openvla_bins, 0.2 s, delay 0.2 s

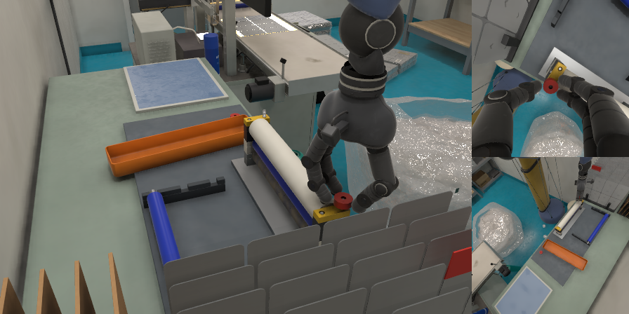R 171 58 659, 2 84 55, -72 -37 58, 29, tips 0 -27 177, 15 24 178, -15 23 178. Base. Camera 1442, -2 -84 -54

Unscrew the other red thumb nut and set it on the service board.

128 128 128 129 189 167 50 128 128 128 128 128 128 128 128 128 128 128 128
